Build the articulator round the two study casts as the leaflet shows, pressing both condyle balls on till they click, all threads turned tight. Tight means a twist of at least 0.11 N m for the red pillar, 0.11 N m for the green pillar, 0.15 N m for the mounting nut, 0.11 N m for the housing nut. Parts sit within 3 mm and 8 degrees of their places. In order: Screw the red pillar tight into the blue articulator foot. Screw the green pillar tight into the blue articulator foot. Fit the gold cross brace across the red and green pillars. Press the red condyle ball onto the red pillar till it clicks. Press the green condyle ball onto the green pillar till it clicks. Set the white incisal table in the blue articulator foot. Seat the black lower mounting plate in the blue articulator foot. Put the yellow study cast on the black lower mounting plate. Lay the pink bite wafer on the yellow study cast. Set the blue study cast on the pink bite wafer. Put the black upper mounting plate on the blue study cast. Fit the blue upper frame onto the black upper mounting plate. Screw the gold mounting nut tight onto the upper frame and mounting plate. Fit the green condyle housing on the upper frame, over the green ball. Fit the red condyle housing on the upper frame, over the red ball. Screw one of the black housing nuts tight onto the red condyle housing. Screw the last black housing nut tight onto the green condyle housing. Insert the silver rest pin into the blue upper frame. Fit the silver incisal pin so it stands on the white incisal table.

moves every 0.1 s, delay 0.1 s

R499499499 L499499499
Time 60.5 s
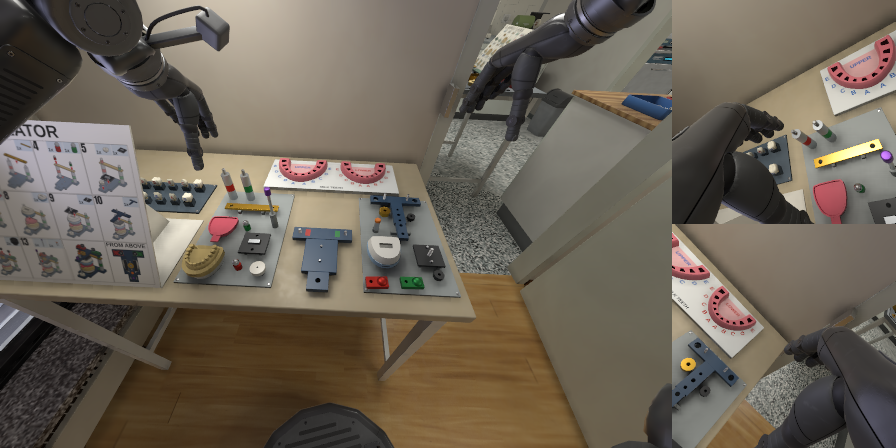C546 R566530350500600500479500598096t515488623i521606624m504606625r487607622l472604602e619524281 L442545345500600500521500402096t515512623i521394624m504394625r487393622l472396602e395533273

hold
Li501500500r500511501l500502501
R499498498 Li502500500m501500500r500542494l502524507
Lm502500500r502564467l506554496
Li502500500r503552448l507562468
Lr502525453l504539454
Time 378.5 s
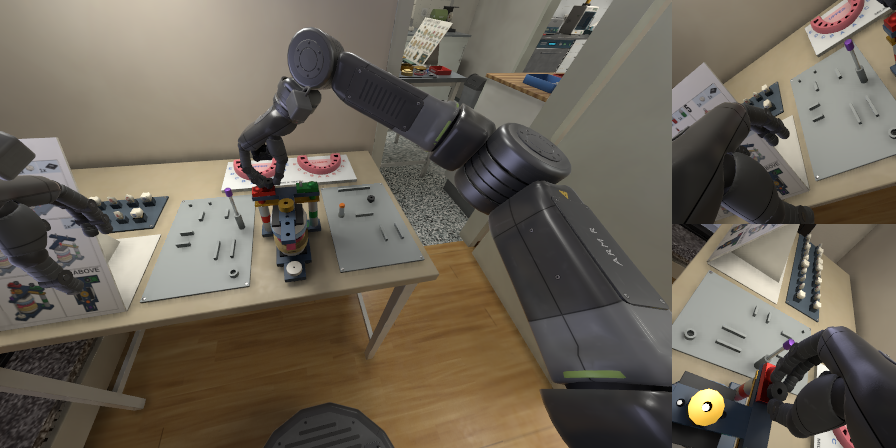C546 R468562344501600500400501499014t515533624i524563625m507562625r490540564l479539557e559535315 L424554290500600501537501407074t515498624i524409626m507408625r490460566l479461559e370521221

R500499498500553501500l501501498
R500499499500553501500r500500497l500500498e494468492
R500499499500553500500r500500497l500500498
R500499499500555500500l500500498
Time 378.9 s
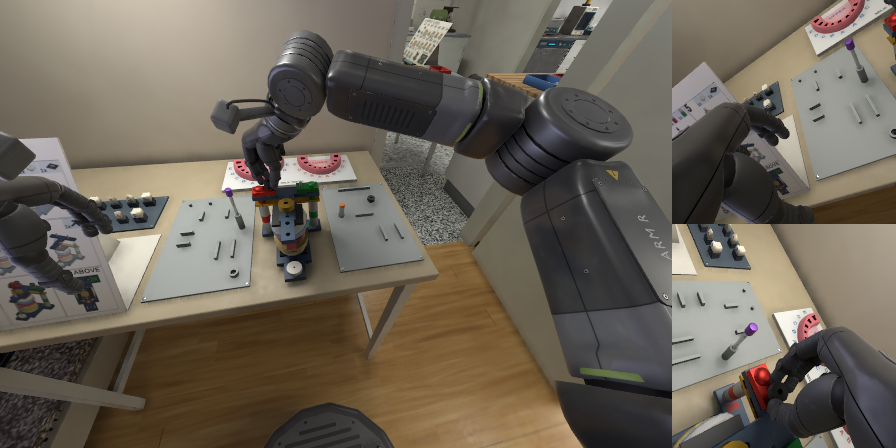C546 R468562344500600500430500571013t514534624i524562625m506561625r491540560l479540554e564524312 L424554291500600500537500407074t515498624i524409626m507408625r490460566l479461559e370521221

R500499499500557500500t503513496r500501497l500501498
R500499499500559500500e450480490
R500499499500559500500
R500498499500559499500r499501499l500501499
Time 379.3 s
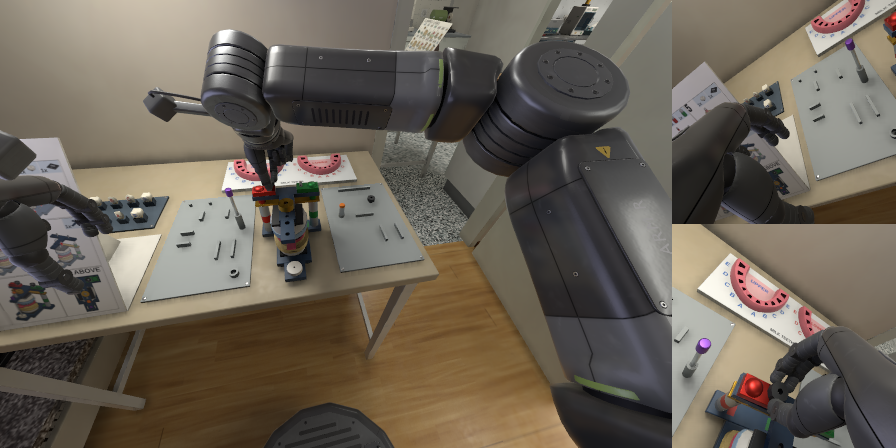C546 R468562344500600499489501599013t514534624i524562625m506561625r491541557l479541552e550515309 L424554291500600501537501407074t515498624i524409626m507408625r490460566l479461559e371521222

R500499500500557499500t502511497i499495498m500495498e442509490
R500499499500539499500t501504499i500498499m500498499r500501500
R501499499t500499500i500501500m500501500r501499500l500499501
Ri500502500m500501500
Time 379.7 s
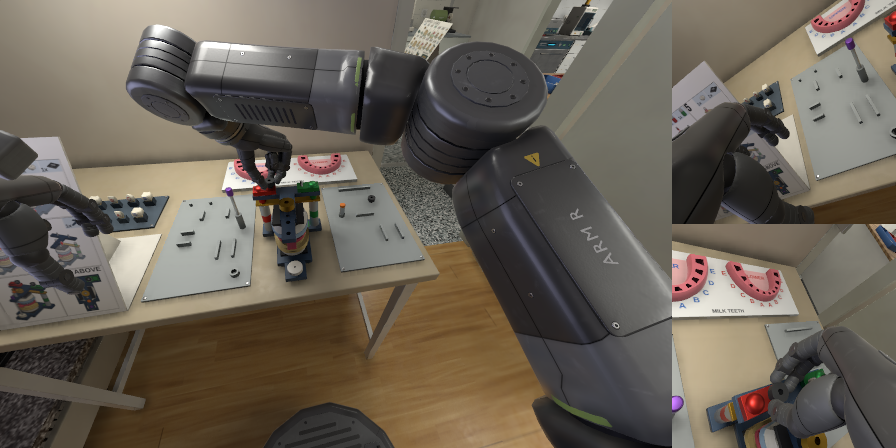C546 R468562344500600500558500582014t513533624i524562625m506562625r490542557l478542551e532515305 L424554291500600500537500407074t515498624i524409626m507408625r490460566l479461559e371521222

R502499498500497500500t501498500i500502500m500502500
R501499498500480500500t501498500i500503500m500502500
R501499499499460500500t501498500i500503500m500503500
R502499499499446500500i500501500
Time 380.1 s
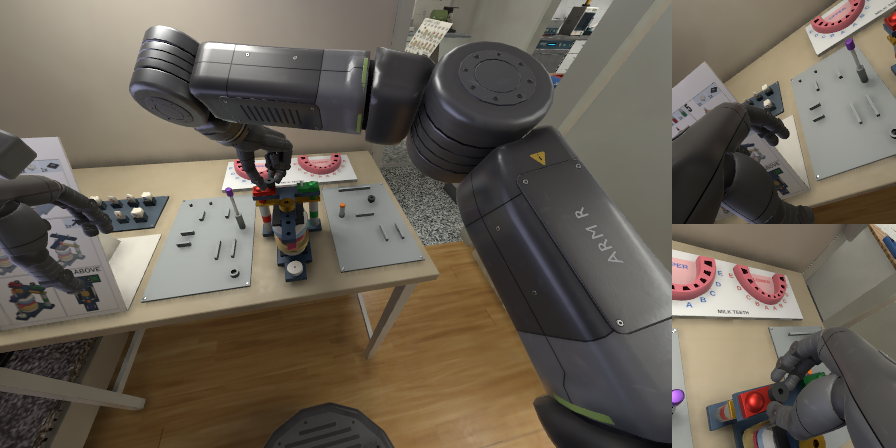C546 R468562344500600500544500590019t514530624i524565625m506564625r491541557l478540552e533515306 L424554291500600501537501407074t515498624i524409626m507408625r490460566l479461559e371521222

R503499499500442500500
R503498499500442500500t500499500r499500503l501499502e549513510
R502498499500442501500r499499504l501498503
R501498499500443501500t501498500r499500507l500499505
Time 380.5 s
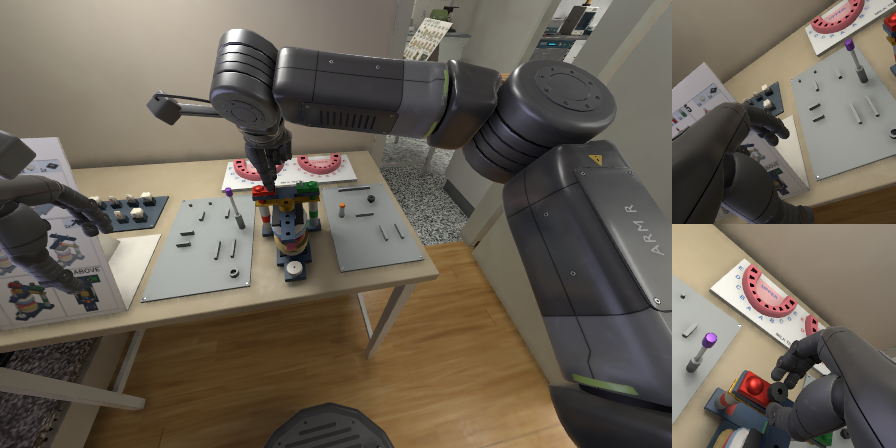C546 R468562344501600500469501595021t514529624i524565625m506566625r491540558l479540553e552518311 L424554291500600501537501407074t515498624i524409626m507408625r490460566l479461559e371521222

R501499499500444501500i499500500m501500500r500500505l500500504e527527507
R501499500499446501500l500500502
R502499500499447501500r500500502l501500502
R502499500499447501500r500500502
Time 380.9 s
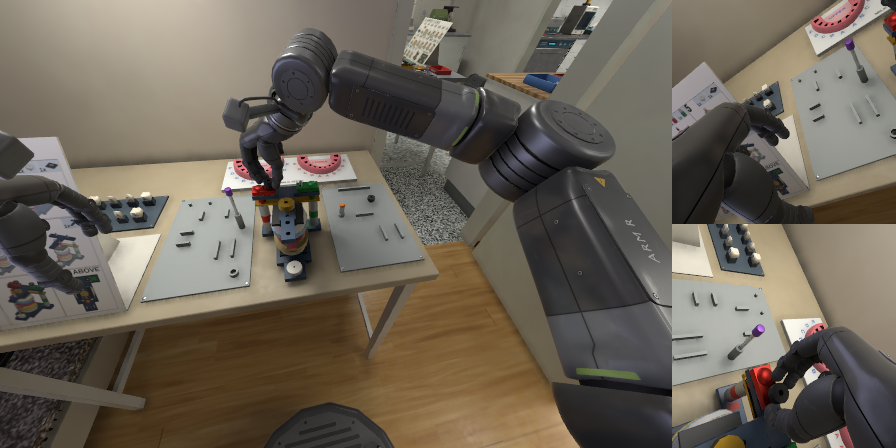C546 R468562343501600500417501556023t515528624i524565625m506566625r490540564l478539558e564527313 L424554290500600501537501407074t515498624i524409626m507408625r490460566l479461559e370521221

R501499501500446501500
R500499500500445501500t500505500i500497500m500495500l500500501e464513503
R500499500500443500500
R501498499500453501500i500496500m500495500
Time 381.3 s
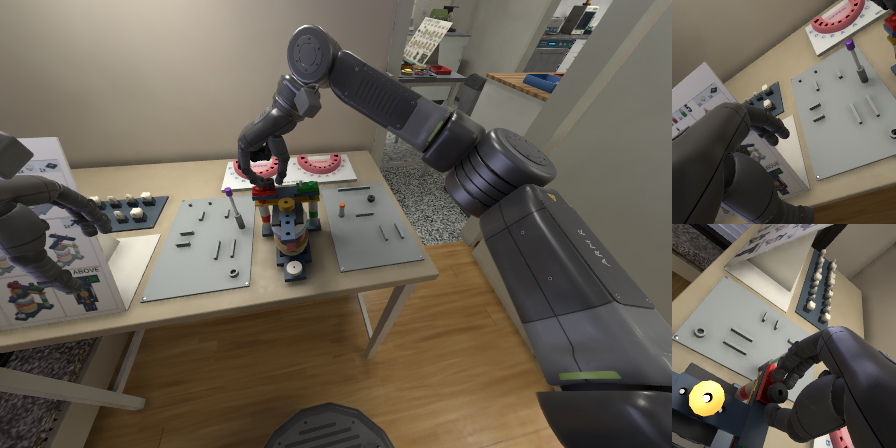C546 R468562344500600500403500477019t515530624i523564625m507564625r490540566l479539559e556537315 L424554290500600501537501407074t515498624i524409626m507408625r490460566l479461559e370521221

R501499498500474501500t500499500i500496500m500499500
R502499499501502500500
R502500499501530499500t500502499i500501500m500499499
R503500499500547499500t500509498i500500499m500496499r500500499l500500499e546497502
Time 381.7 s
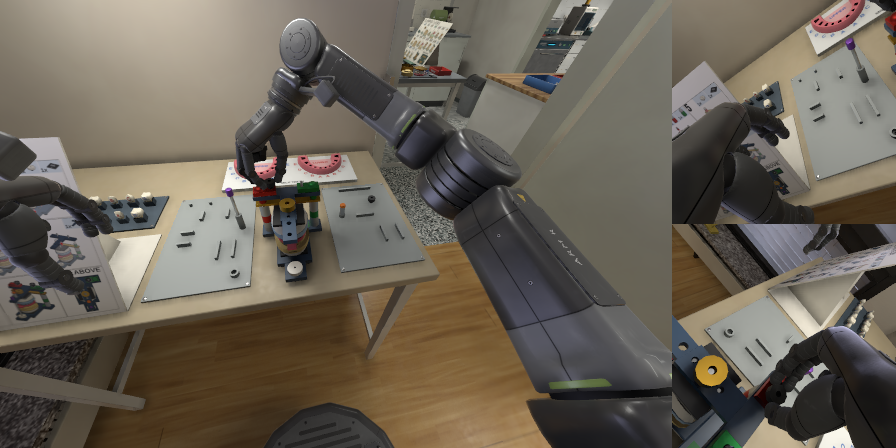C546 R468562344500600500411500455017t515529625i524561625m507562626r490540566l479539559e546537315 L424554290500600500537500407074t515498624i524409626m507408625r490460566l479461559e371521221

R502499499500553500500t501512497i499497499m499494498r500500497l501500497
R501499498500554501500t501513496i499494498m499493497
R500499498501554501500t502513496i499493498m499492496r500500497
R500499498501553501500r500500497l501500497e509470493
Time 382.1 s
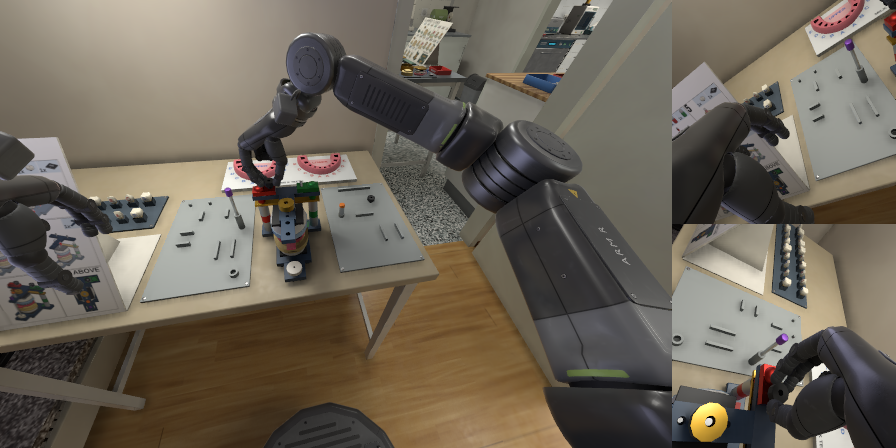C546 R468562344501600500403501524013t515533624i523561625m506561625r490540563l479539557e561534315 L424554290500600501537501407074t515498624i524409626m507408625r490460566l479461559e370521221

R500498498500554501500
R501498499500556501500r500500497
R500499499500557500500r500500497l500500498
R500499499500558500500e459476492
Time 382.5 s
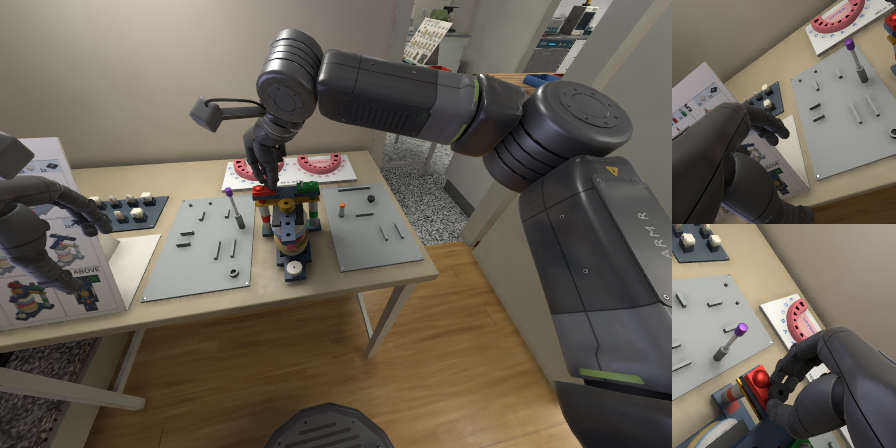C546 R468562343500600499444501583013t515533624i524561625m506561625r491540560l480539554e562523312 L424554290500600501537501407074t515498624i524409626m507408625r490460566l479461559e370521221

R500499499501558500500
R500498499501559499500r499501498l500501499e446485488
R500499499500559499500
R501499499500557499500
